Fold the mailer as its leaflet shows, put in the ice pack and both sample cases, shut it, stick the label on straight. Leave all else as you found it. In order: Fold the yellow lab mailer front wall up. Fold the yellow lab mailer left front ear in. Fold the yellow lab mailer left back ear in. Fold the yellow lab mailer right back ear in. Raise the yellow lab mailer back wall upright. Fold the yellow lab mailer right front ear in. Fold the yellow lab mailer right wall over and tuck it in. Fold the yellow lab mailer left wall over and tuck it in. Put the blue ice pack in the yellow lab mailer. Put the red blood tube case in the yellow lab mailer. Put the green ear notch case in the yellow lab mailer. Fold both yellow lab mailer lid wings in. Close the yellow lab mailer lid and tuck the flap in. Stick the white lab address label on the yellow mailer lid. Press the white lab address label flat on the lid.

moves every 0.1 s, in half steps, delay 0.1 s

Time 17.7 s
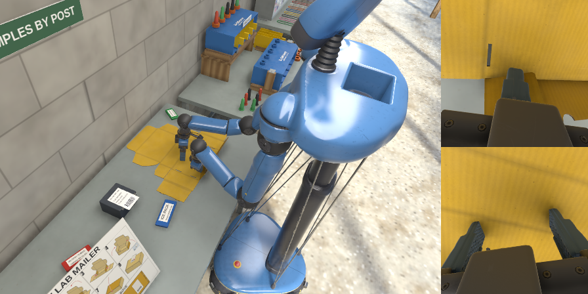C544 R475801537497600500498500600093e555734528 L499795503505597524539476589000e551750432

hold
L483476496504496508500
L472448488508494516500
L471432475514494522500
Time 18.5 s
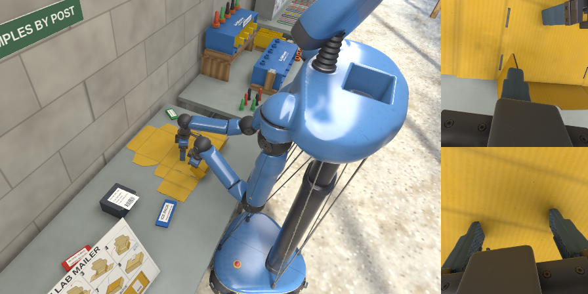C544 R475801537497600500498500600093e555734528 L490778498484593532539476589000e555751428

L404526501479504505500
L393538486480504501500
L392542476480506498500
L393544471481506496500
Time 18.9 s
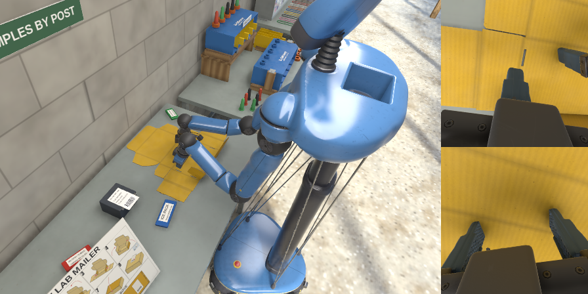C544 R475801537497600500498500600093e555734528 L470784496482597518542491590000e543749438

L395544472482506497500
L413536478485504497500
L439526486490504498500
L469514493
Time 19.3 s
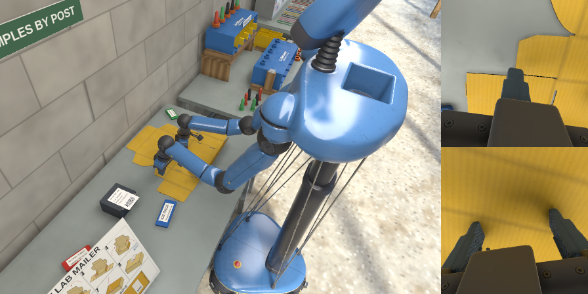C544 R475801537497600500498500600093e555734528 L450792491486599507546500589000e527744445

L488506496497500500500
hold
hold
L497510505498500496500
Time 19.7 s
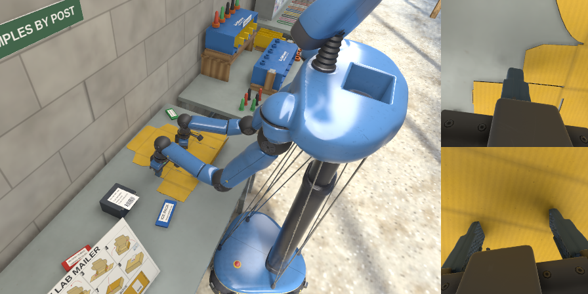C544 R475801537497600500498500600093e555734528 L447793490485599505546502589000e524742446

L495516504495500489500
L493522503493500485500
L490530503493500485500
L490530503495500487500
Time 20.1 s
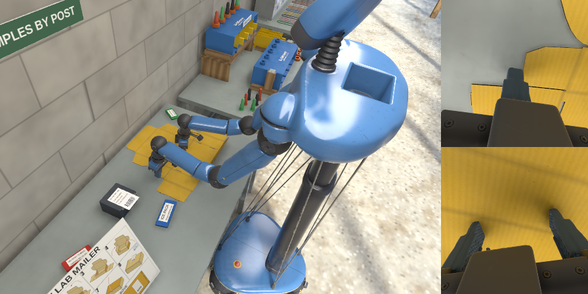C544 R475801537497600500498500600093e555734528 L447797490493600502546502589000e520740448

L493526503495500489500
L497518500
L499510502
L502506511
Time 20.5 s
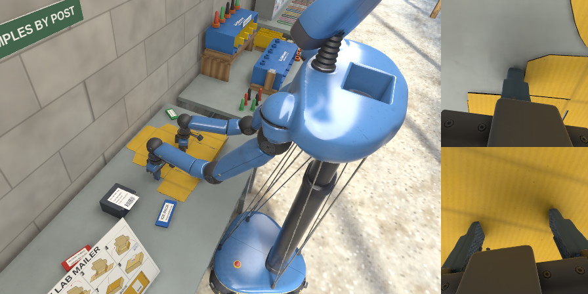C544 R475801537497600500498500600093e555734528 L446801491499600499546501589000e515736451

L506506519
L505504518
L502502511506500502500
L502492511516500512500
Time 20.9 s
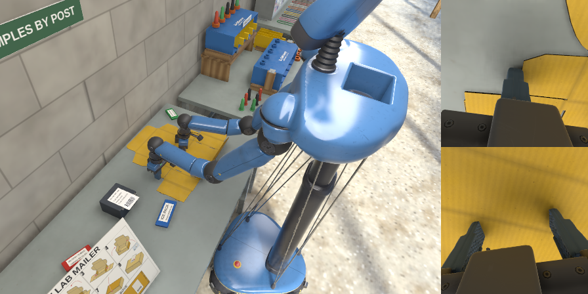C544 R475801537497600500498500600093e555734528 L447801492499600499546502589000e515736452

L502482514525500523500
L505470521535496527500
L509464526541492522500
L515460535541490507500
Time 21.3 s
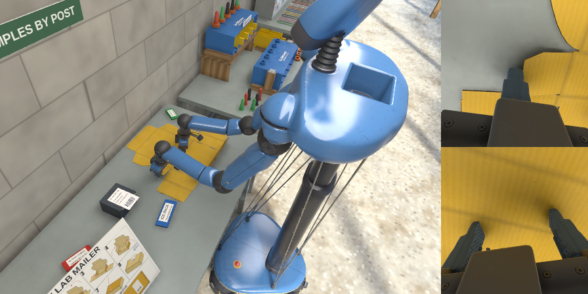C544 R475801537497600500498500600093e555734528 L447796493481597518544492590000e525743445

L518460544539492493500
L522462555538496485500
R507528500 L524470563533500484500
L517492570518504485500
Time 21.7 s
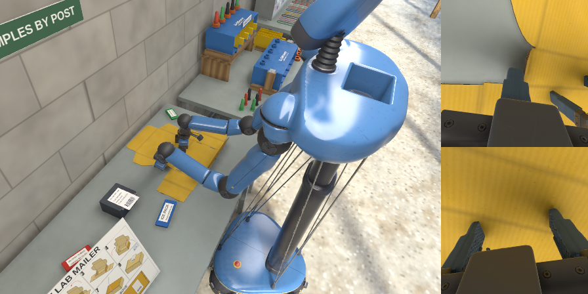C544 R475801537497600500498500600093e555734528 L451787503484589543538465586000e531746440

L509516575502506484500
L508534565496506485500
L511542547495506487500
L512540535495504489500
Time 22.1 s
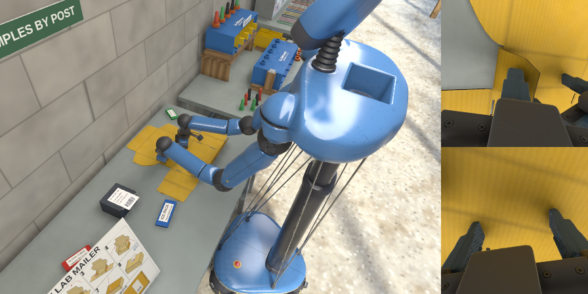C544 R475801537497600500498500600093e555734528 L454791517495589546537459584000e525742446

L511532532496504492500
L510522527
L508514520498502496500
L504508512
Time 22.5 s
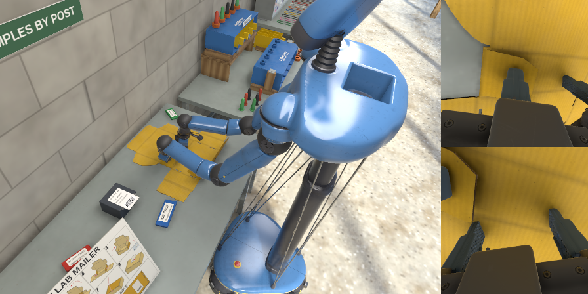C544 R475801537497600500498500600093e555734528 L457797523501590543537460584000e522740451

L498504506
hold
hold
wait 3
L494504501
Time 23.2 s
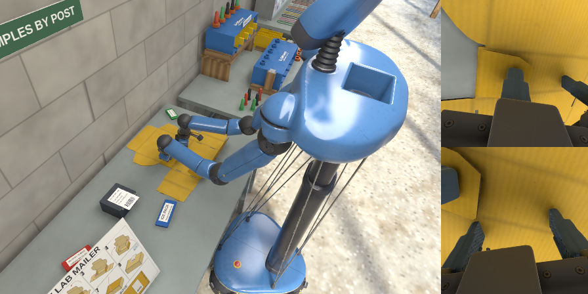C544 R475801537497600500498500600093e555734528 L458797524501590543537460584000e521739452

hold
hold
hold
L490492483
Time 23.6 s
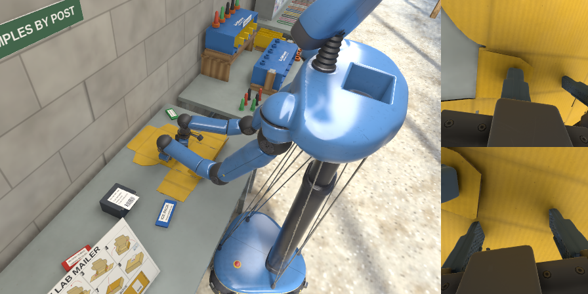C544 R475801537497600500498500600093e555734528 L457797524501590543537460584000e521739452

L483478468
L483464468502500501500
L486448475
L487436476502498504500
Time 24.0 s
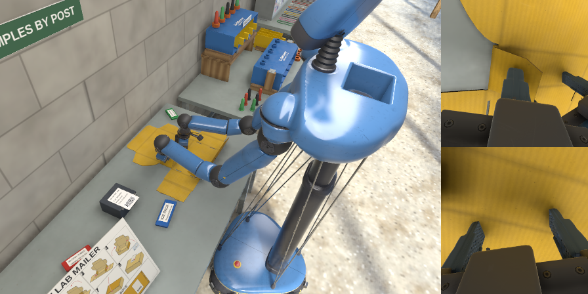C544 R475801537497600500498500600093e555734528 L455790517501590544537459583000e521740449

L490434476501496508540
L506454475496496512540
L524476473488496516540
L544486462481496523540
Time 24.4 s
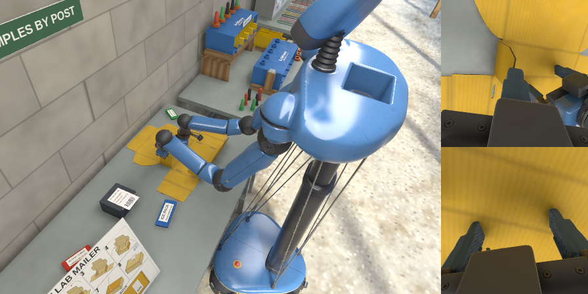C544 R475801537497600500498500600093e555734528 L456778511492590542538463585000e524742446

L558484453478494531540
L569486454480494532540
L574492464482496529540
L579502475485498524539
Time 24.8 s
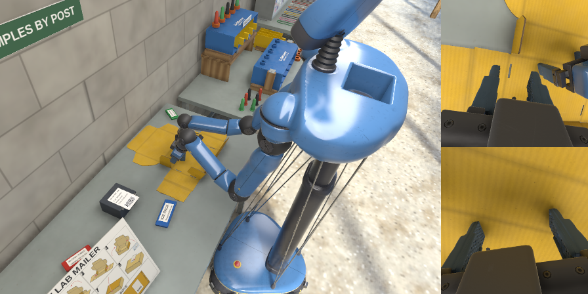C544 R475801537497600500498500600093e555734528 L470774502470591528540485590048e541749439

L580508480488498521500
L565510484491500516500
L546506491495500511500
L522504496
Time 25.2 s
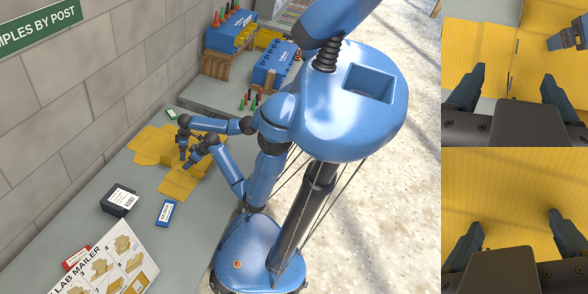C544 R475801537497600500498500600093e555734528 L486775497457588520540499591080e556751427

hold
hold
hold
hold
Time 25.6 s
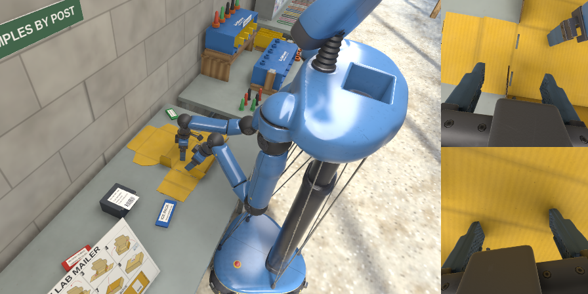C544 R475801537497600500498500600093e555734528 L488775497456587520540500592080e558751425

L498502503
hold
L498502503
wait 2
L497544500498502499500
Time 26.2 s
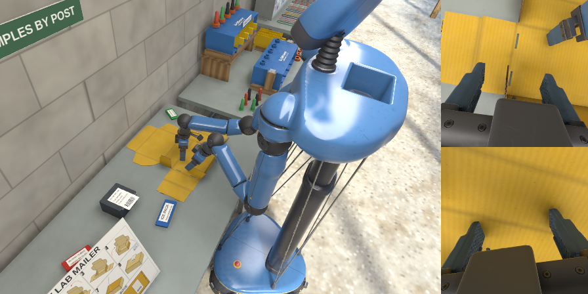C544 R475801537497600500498500600093e555734528 L488775497456587520540500592080e558751425

L496586499
L496600499
L493588503
L480558508
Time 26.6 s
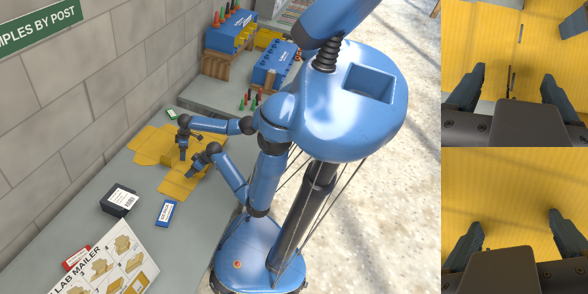C544 R475801537497600500498500600093e555734528 L488792497456588519541500591080e560751422

L465528515
L463514518
L466514517
L472518512499500502500
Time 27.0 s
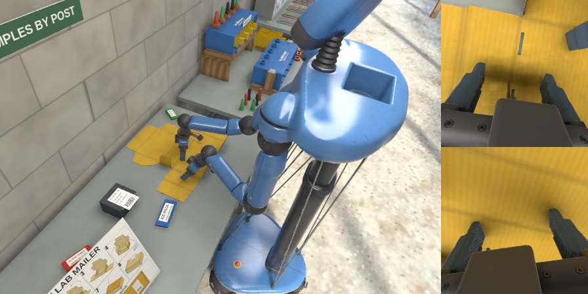C544 R475801537497600500498500600093e555734528 L482798500456588520541500591080e557751426

L480520508
L489524505
R507524500503500500460 L497528500500500500500
R510510510503500500460 L498528499
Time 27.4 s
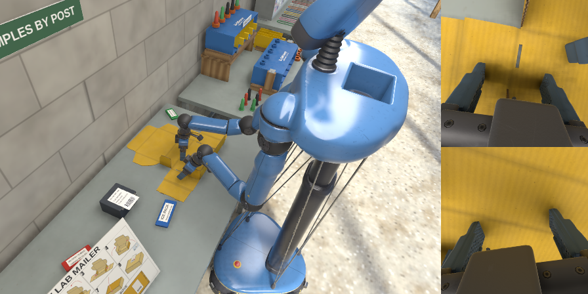C544 R475801537497600500498500600093e555734528 L478799502456588520541500591079e555751429

R514492522500502500460
R516474553500510503460 L500528497
R515462579500518507460
R521468595497522508460
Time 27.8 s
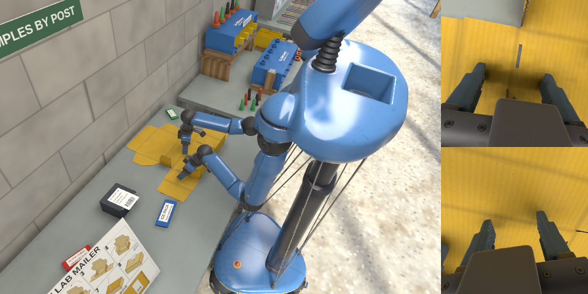C544 R478797545495600500503500600054e558736530 L478799502457588520541500591079e554751429

R522476601497524508460
R524488605500524507467
R527498604504522505500
R529504604507520505500
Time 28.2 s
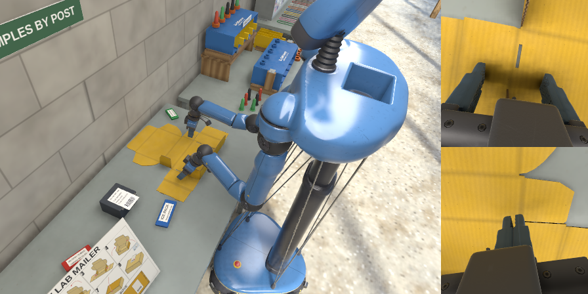C544 R484792567489599500521502598000e564738537 L478799502457588520541500591079e554751429

R531506602508518503500
R524508583506514502500
R516506560506512502500
R507504532
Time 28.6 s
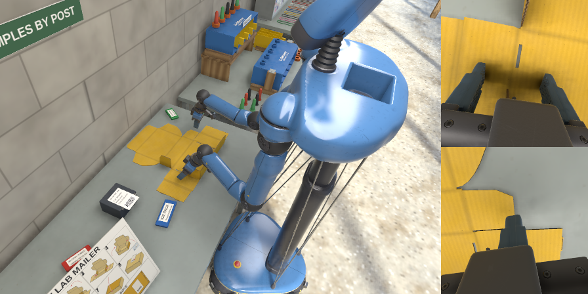C544 R490793586486599506533499594000e567739544 L478799502457588520541500591079e554751429

hold
hold
hold
hold
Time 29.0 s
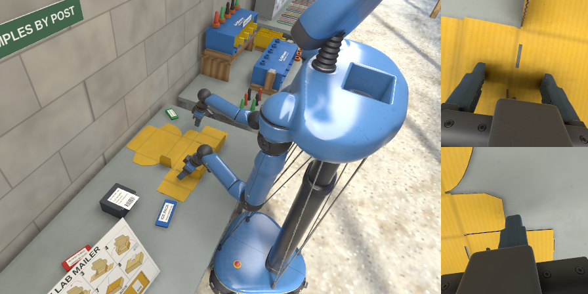C544 R491793589486599508535498594000e568739545 L478799502457588520541500591079e554751429

hold
R493506503
hold
hold
hold
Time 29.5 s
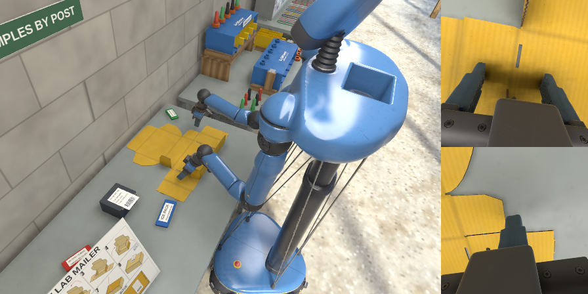C544 R490793589486599508535498594000e567738545 L478799502457588520541500591079e554751429

R496510502496500495500
R496518502494500491500
R496526502493500485500
R496532502492500484500
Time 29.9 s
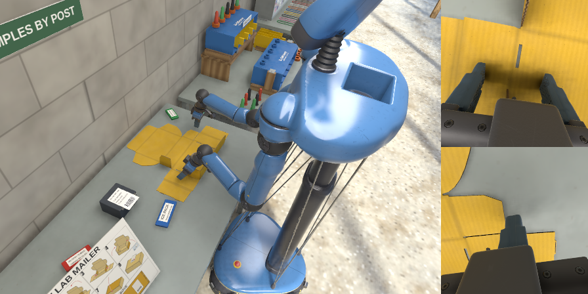C544 R490795589491599505535499594000e565737546 L478799502457588520541500591079e554751429

R495530504492500487500
R496526502495500489500
R497518500
R496512499
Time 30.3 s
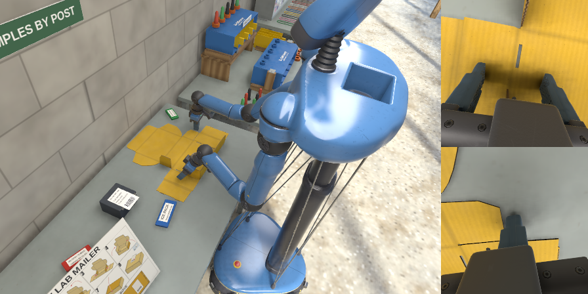C544 R490801589500600501534499594000e559732550 L478799502457588520541500591079e555751429

R493508493
R489506485
R490504486499500502500
R493502493498500506500
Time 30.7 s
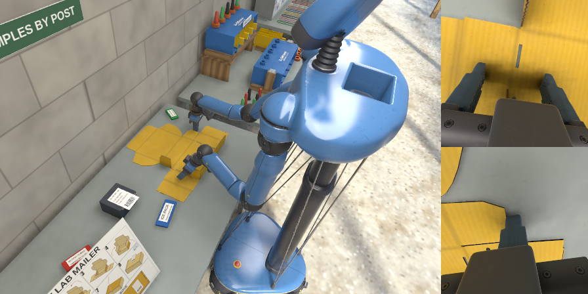C544 R489801588500600501535499594000e558731549 L478799502457588520541500591079e554751429

R493492495499500519500
R493482493501500533500
R492472487497504542500
R489466480491510545500
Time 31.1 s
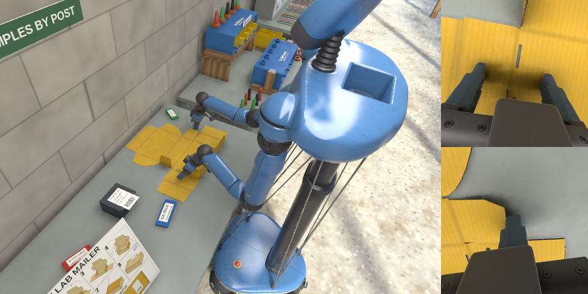C544 R489798587483598502535504593000e565737546 L478799502457588520541500591079e555751429

R485462470480512535500
R482460460470508525500
R477462449465504519500
R470470442466500513500
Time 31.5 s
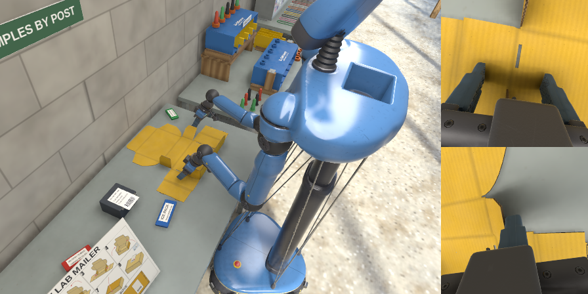C544 R486789581459590489539528588000e576743543 L478799502456588520541500591079e554751429

R457492443477496501500
R448518446485494490500
R456534452492494487500
R472542460494494488500
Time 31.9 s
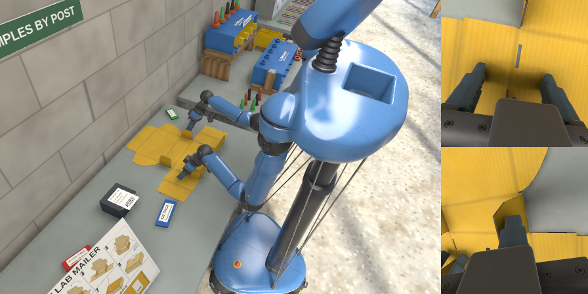C544 R477789568460588474537541583000e571740543 L478799502456588520541500591079e554751429

R481540467495494489500
R484532471496496492500
R486522475497498493500
R488514482498498496500
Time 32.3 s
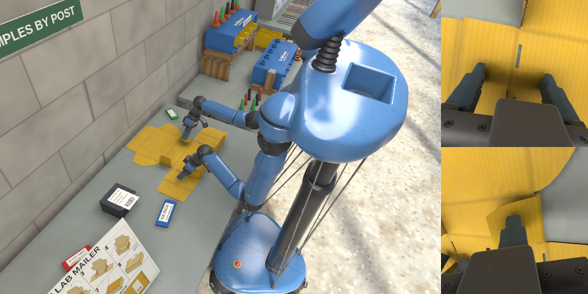C544 R474796560468590470537541583000e564737543 L478799502456588520541500591079e554751429

R493508490
hold
hold
hold
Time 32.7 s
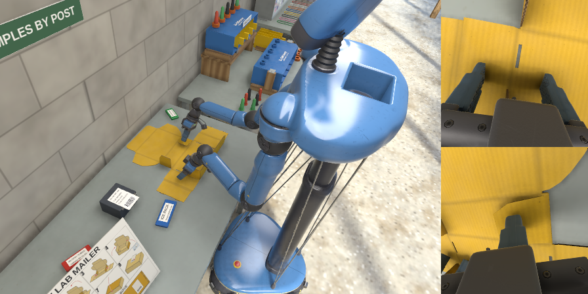C544 R473797558469590469537541583000e563737543 L478799502456588520541500591079e554751429

R505492518505486503500
R514478532510470510500
R529466532517450517500
R537458524524434525500
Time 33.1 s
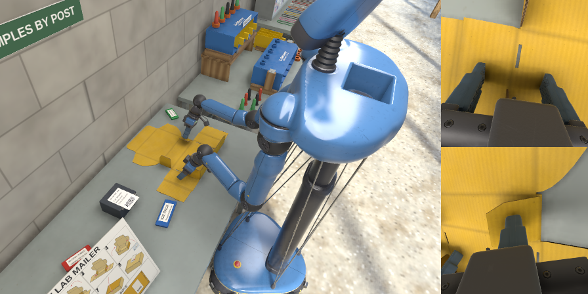C544 R476793562469590470521538590000e564737544 L478799502456588520541500591079e554751429

R526444526532424530500
R508436530536420533500
R493456524531436522500
R481484516526454511500
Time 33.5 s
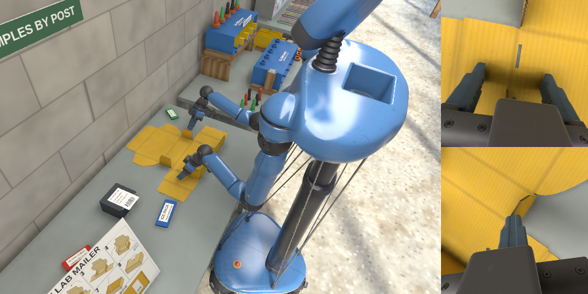C544 R481780568465589473462513592000e569740544 L478799502456588520541500591079e554751429

R471494514531452507500
R464492516539444510500
R460490518542438513500
R462496520542440510500
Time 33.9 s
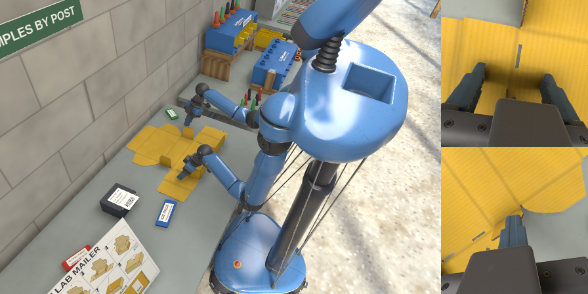C544 R475778571466592483430487570000e565737545 L478799502456588520541500591079e554751429

R458514522537454499500
R458540522528470488500
R465562515515486479500
R483574507505498472500
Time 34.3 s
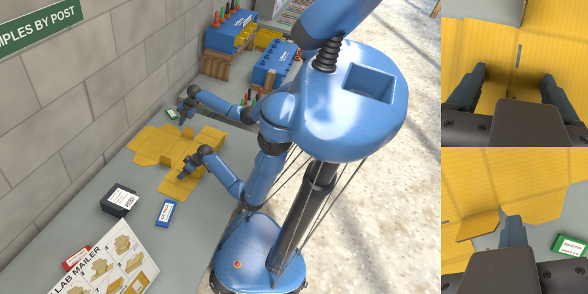C544 R467783575473596496412476540000e557732545 L478799502456588520541500591079e554751429

R499564502498502474500
R508542499497502483500
R512514494
R515490493
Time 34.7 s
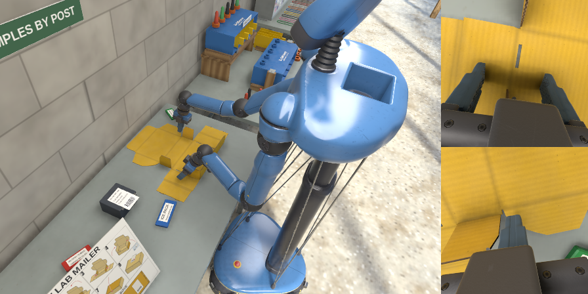C544 R467794575488599496409491541000e547723547 L478799502456588520541500591079e555751429

R515476493500500503500
R515470493501500506500
R521470491504500508500
R525470488505500511500
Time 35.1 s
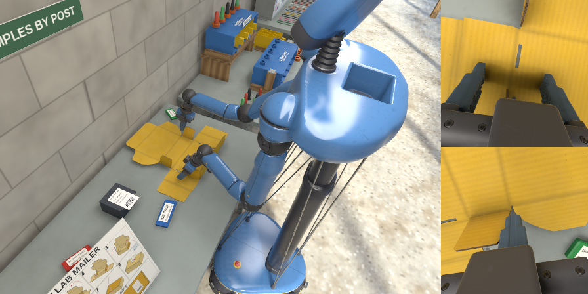C544 R471788573484599497410487540000e552729545 L478799502457588520541500591079e554751429

R519480491
hold
hold
hold
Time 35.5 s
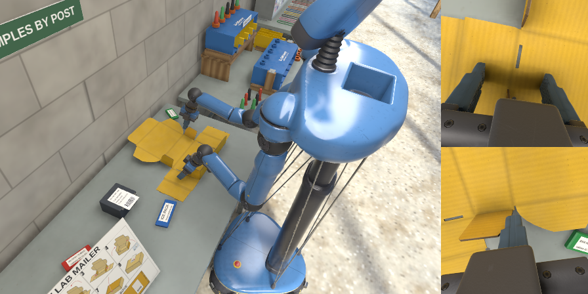C544 R474784572480598499410482540000e559735542 L478799502457588520542500591080e555751429

hold
hold
R516490492502500504500
R536480484504500508500
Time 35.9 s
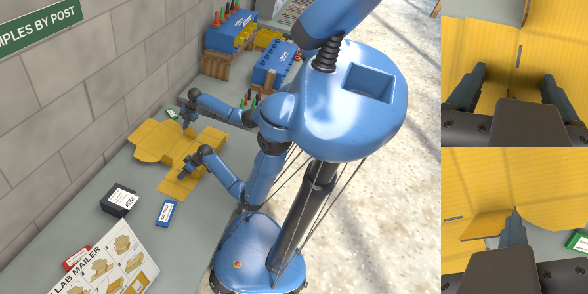C544 R475783572479598499410481540000e559735542 L478799502457588520542500591080e555751429

R548484477505500511500
R549492476505500511500 L499528494
R550502474503500510500
R549512476504500508500
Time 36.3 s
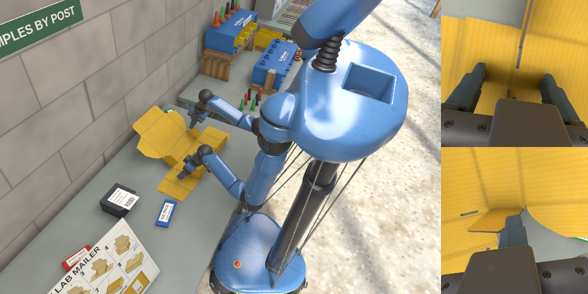C544 R485779567469595504413470539000e572742536 L478799502457588521542500591080e555751429

R544520480503500507500
R539528483504500505500
R531534487503500502500
R521536491500500500500 L499526494499498502500
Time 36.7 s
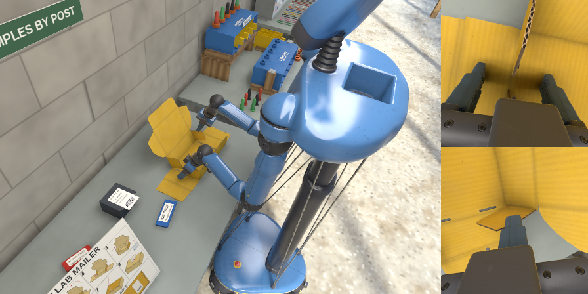C544 R494779563462592507415463538000e585748531 L478799502456588521542500591080e554751429

R507532497 L495516497501496508500
R498528503 L493506500505496513460
L493504503505498511460
L494506501503500507460
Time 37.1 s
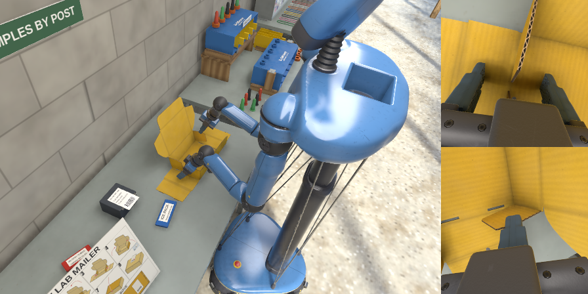C544 R497781561462592507416462538000e590749529 L477798502452585522541500591080e555751428

hold
L499508502500500503460
L499508502499500502460
L499510502500500500460
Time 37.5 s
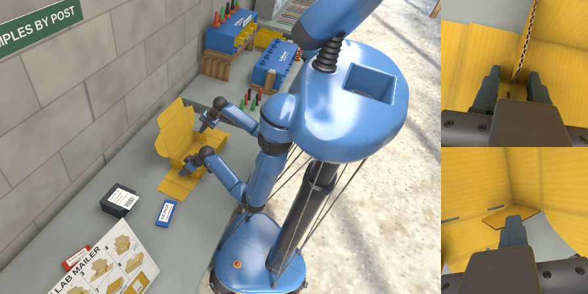C544 R497781561462592507415462538000e590749529 L477798502451584522541500591033e556751428

L497508500
L498510499
hold
hold
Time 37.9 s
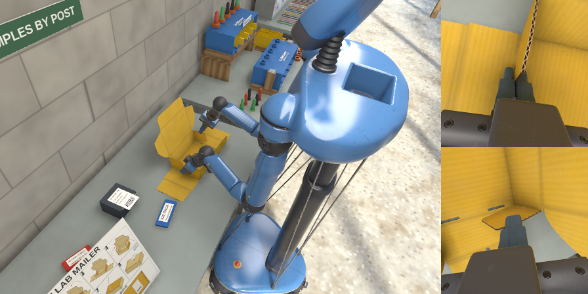C544 R497781562462592507416462538000e590749529 L477798502452585522541499591006e556751428

hold
L497510500
L497512500
L499514502
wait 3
L500514503499502504514
R493524503 L502514504499504504500
R496518502 L500514503499504502500
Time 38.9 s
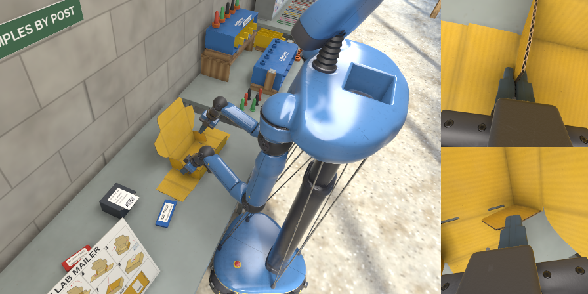C544 R497781562462592507416462538000e590749529 L477798503452584523542500591006e556751428

R502514501
R511518495
R520526489
R525534488500500497500 L498514499
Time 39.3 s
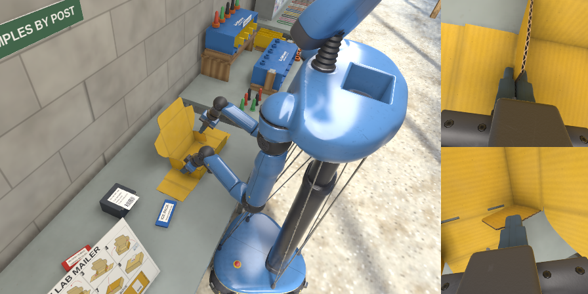C544 R497781561461592507416462538000e591749528 L477798503452585524544499590007e556751427

R517532493
R510528497
R500520500 L501510498500500503480
hold
